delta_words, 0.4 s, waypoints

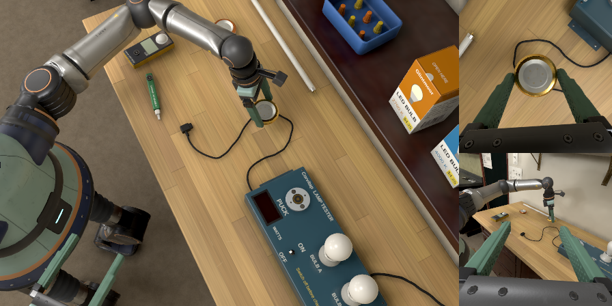R -227 819 165, 39 16 91, 92 -3 -39, 80. L 92 1051 569, 31 95 -9, -30 1 -95, 70. Camera 1167, 0 92 39, 100 -1 0

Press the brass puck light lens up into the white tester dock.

R right 0 L right 53 down 10 near 153 cw 12 close 9
